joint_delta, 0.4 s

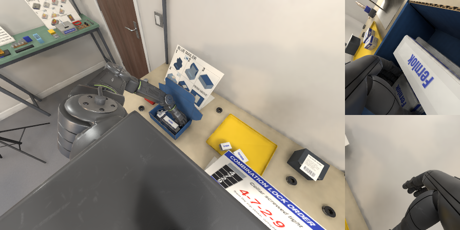R joints 35 72 -20 117 79 -54 5, 521 -280 1305, 29 18 -94, 81 47 34, 81, tips 13 -10 103, 18 89 104, 3 90 105, -11 90 102, -24 88 86. L joints 49 57 -101 83 130 -26 -113, 402 250 885, 21 -1 -98, 5 100 0, 62, tips 13 -2 105, 18 -76 105, 3 -76 106, -10 -76 102, -23 -75 92. Torso joints 948. Base. Head 42 60. Camera 103 44 1601, 37 33 -87, 67 -75 0

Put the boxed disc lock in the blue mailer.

R500501500500500500500500t500500500i500500500m500500500 L543532476556465502555499t500499500i500500500m500500500r500500500l500497499 B500500500 E499500
